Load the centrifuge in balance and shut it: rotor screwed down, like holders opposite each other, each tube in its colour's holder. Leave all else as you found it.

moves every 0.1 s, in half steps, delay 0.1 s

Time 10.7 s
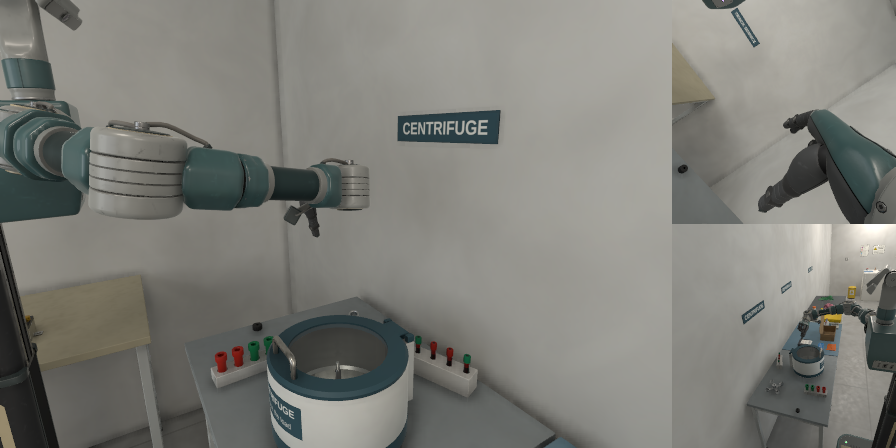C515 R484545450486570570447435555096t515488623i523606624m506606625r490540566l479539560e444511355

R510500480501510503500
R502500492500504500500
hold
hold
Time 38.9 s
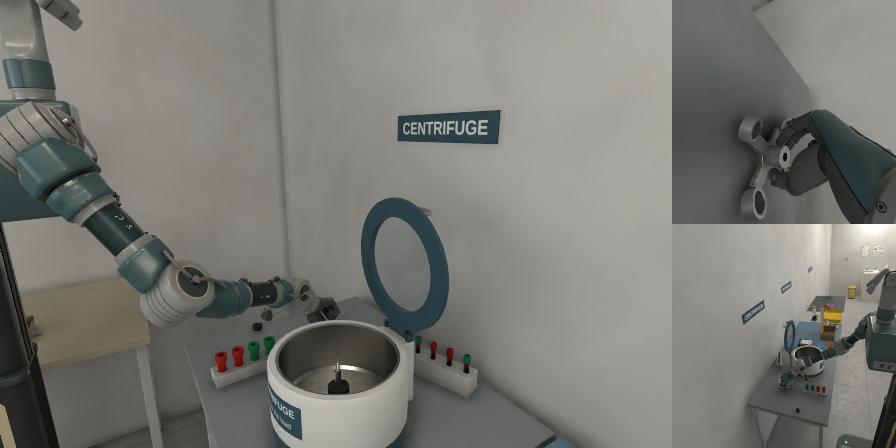C515 R496642493550587498503500600031t515522624i524568626m506569625r490540566l479539559e430570406

Rt500504500i500499500m500495500
Rt500499500m500495500
Rm500498500
Rt501511498i499492498m500496498r500500499l500500499
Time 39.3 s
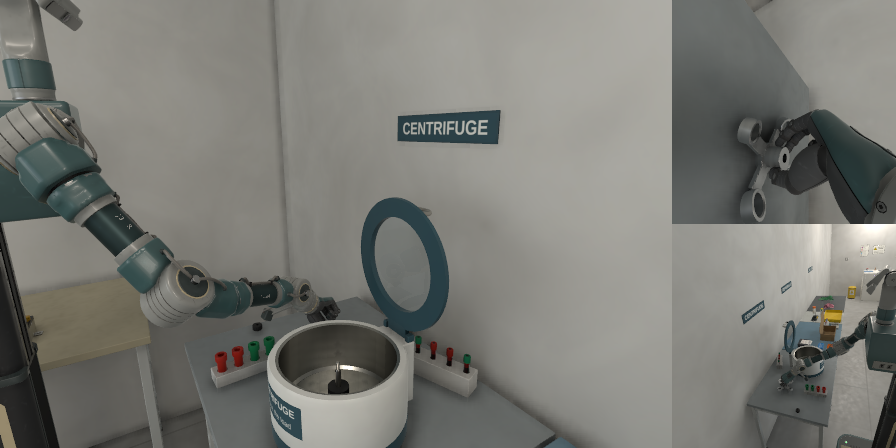C515 R496641493550587498503500600029t515522624i524567626m506565626r490540566l479539559e430570406

Rt502522494i498487496m500492496r500500497l500500498
Rt501518496i499490498m500494497l501500497
Rt501519495i499490497m500493497r500500497
R497496501t502520495i498489497m499492497r500500497l501501497
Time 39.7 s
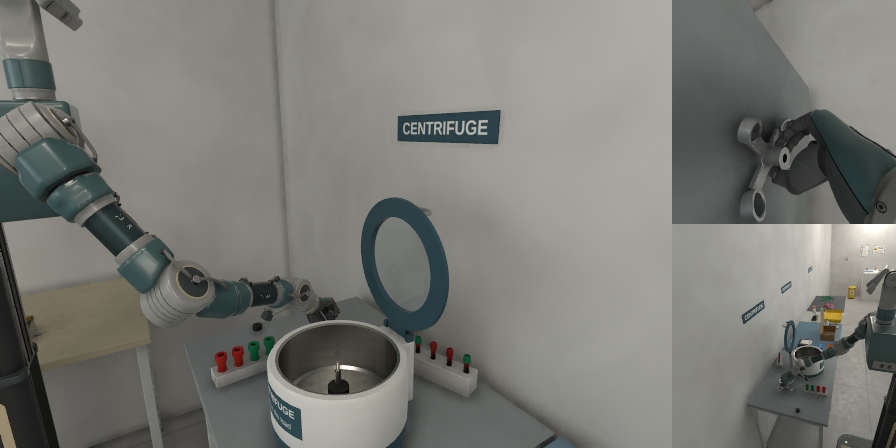C515 R496642493550587498503500600025t515524624i524564625m506565625r490540563l479539557e430570406

R497482501t502521494r500500497
R496462501m499491497r500500497l500500498
R494434498501504498500t502522493i498488496m500490496r500500497l500500498
R494412492500508500500l500500498
